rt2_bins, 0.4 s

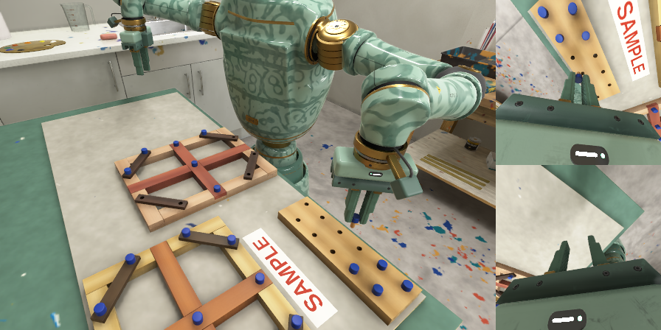R 386 -278 140, 0 -1 -100, -84 -55 0, 36. L 458 517 93, 1 1 -100, 55 -84 -1, 13. Base. Camera 839 612 454, -59 -54 -60, -68 73 1

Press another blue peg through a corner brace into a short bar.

0 128 128 128 128 128 128 172 111 61 129 128 128 128 255 128 128 128
